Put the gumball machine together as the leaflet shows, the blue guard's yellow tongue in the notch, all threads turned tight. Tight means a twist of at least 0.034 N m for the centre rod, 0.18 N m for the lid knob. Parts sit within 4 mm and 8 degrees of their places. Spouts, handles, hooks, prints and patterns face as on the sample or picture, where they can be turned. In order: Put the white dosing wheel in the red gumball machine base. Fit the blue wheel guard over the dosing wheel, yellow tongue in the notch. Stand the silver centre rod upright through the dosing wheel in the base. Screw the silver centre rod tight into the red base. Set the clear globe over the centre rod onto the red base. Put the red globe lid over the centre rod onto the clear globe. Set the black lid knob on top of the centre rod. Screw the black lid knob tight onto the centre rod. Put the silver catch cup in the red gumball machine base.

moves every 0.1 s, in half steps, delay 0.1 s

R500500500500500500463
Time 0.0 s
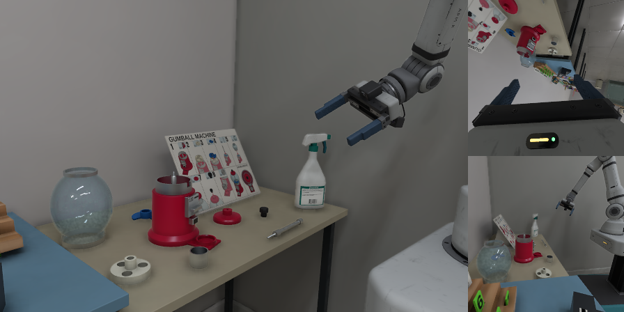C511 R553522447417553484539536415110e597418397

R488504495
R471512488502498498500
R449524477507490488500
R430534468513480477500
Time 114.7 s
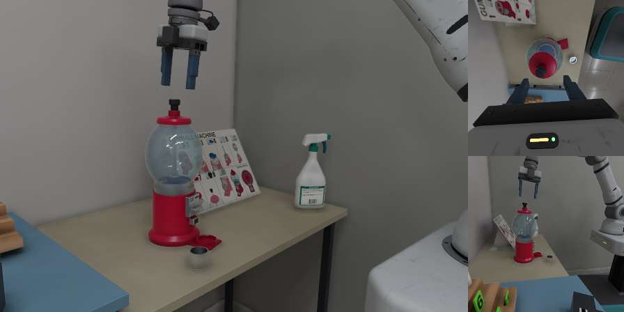C511 R469503460490599501582509444073e545434402

R526524463517438525500
R524532463519438525500
R524538465521438521500
R522544467523436519500
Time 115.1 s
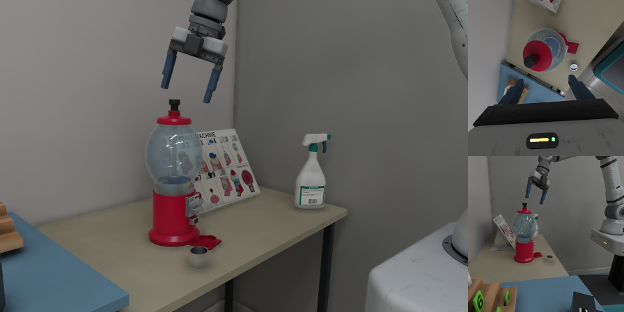C511 R474508452471596504595529485090e558424394

R520548467525436515500
R522552469525440513500
R520554471528442509500
R519558473528442507500
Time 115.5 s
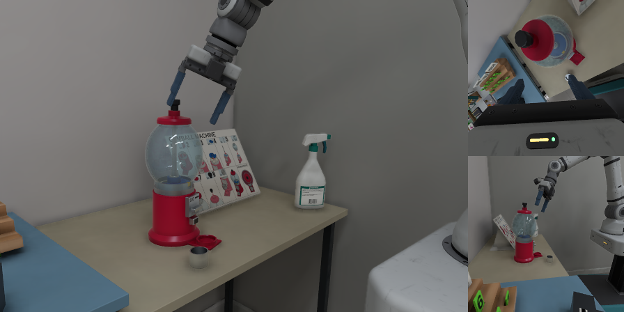C511 R478518446459591505587538531090e564421389

R517562473528442503500
R517568473526442501500
R517570475526442497500
R519574475526442495500
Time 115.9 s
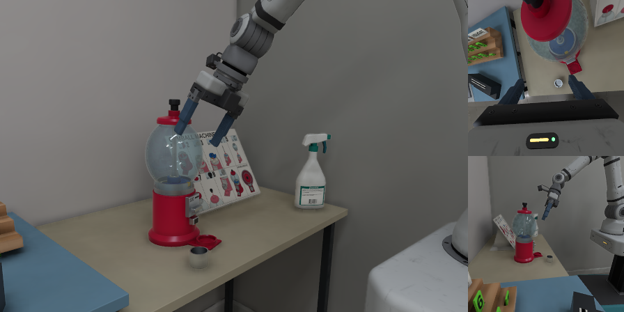C511 R482531440455589504566530569090e564421389

R517580475526442495500
R517586473524442493500
R519588473522442491500
R519590473520444491500
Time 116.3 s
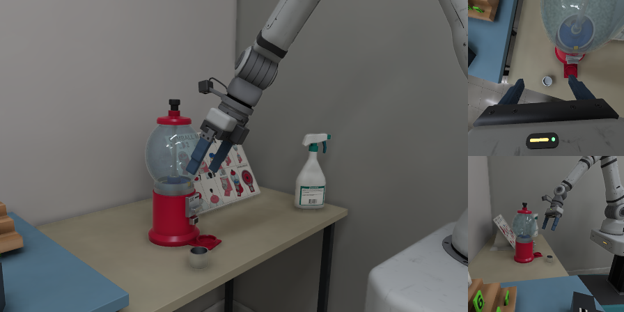C511 R486547435457590502534514593090e559424393

R517592475518448491500
R511592477516458493500
R507588478512470495500
R501570486506484498500
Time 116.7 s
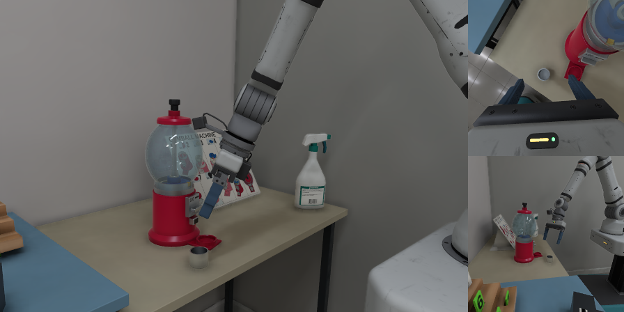C511 R489566430462593499502502600090e550430399

R496550494
R496524500500498500500
R498508500
hold
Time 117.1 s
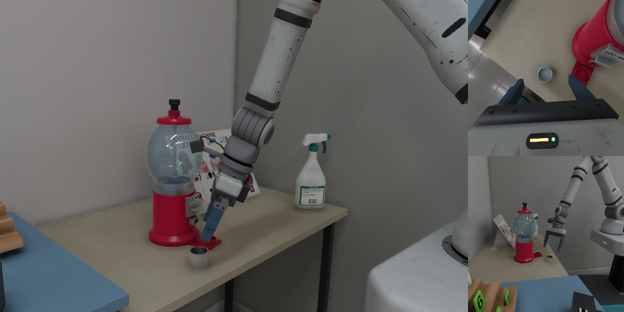C511 R488575429463593499497500600090e543437404

hold
hold
R494520498500500500466
R486540495
R482556495
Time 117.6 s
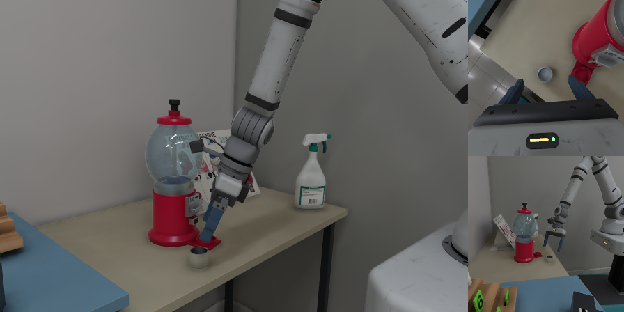C511 R488576429463593499497500600086e542437404

R482556495
R486548497
R488536499
R496520500
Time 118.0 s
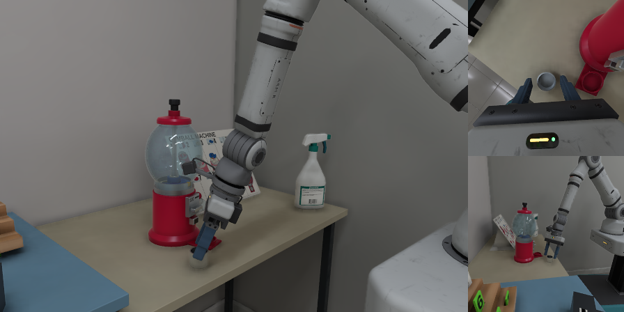C511 R484587428463593499497500600056e534446408

hold
R500500500
hold
hold
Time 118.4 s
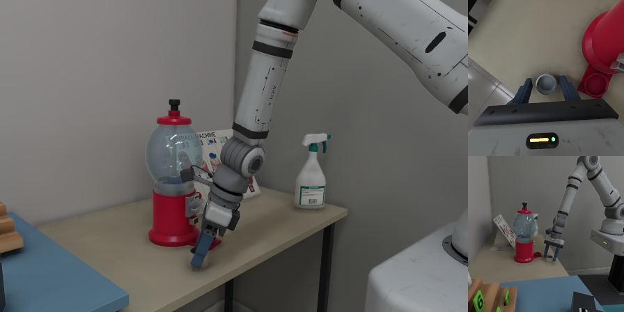C511 R484589428463593499497500600056e533448409

R500500500500500502476
hold
hold
hold
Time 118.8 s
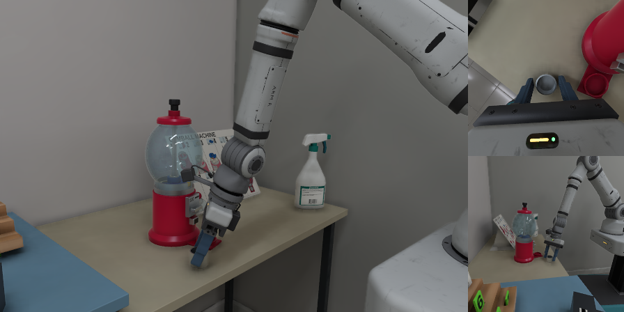C511 R484589428462593499497500600045e533448409

hold
hold
R500490500
R500476500500500500492
R501468510500502500500
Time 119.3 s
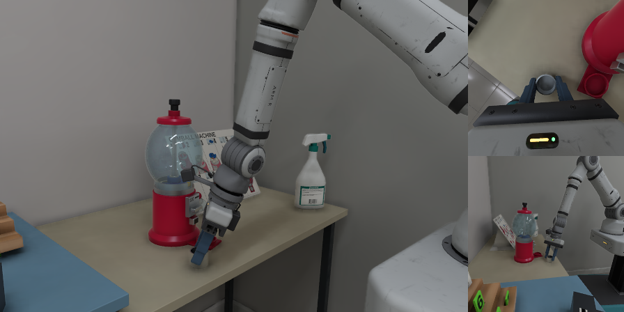C511 R484589428462593499497500600038e533447409

R502470530498504502500
R505474558494508502500
R508474585492512504500
R509480595494518502500
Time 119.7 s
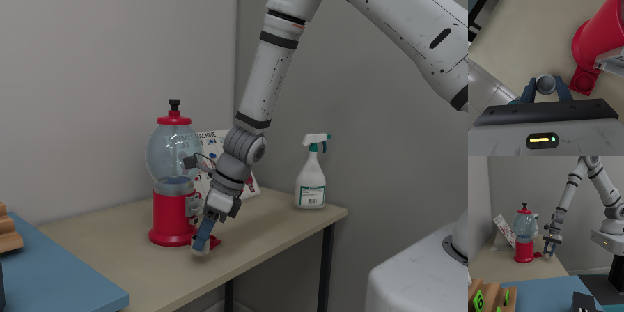C511 R484583433461592498500502600038e537444410

R511492593502520498500
R508504575506518494500
R506512548506512496500
R503510524504506498500
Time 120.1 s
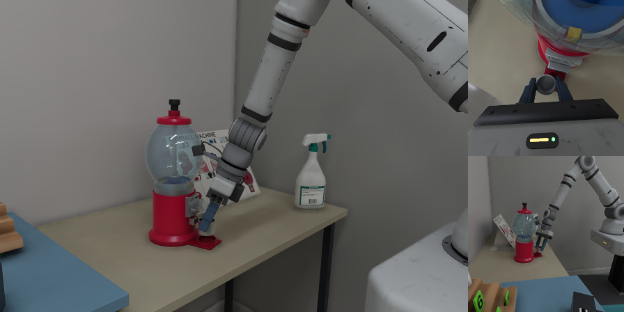C511 R486581451462593502512503599037e541446417

R502506508
hold
hold
hold
